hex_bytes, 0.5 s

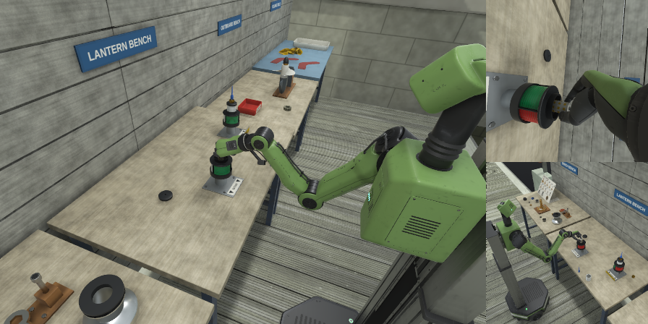R -55 613 884, -27 63 72, -94 -2 -34, 10, tips 15 29 124, 15 63 125, 7 45 62, -10 43 56. Base. Camera 778, 3 59 80, 100 -5 0

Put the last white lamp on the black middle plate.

8008047CA800800800B957FC72C80E7FF8E280E8007F38418007E5833800800800
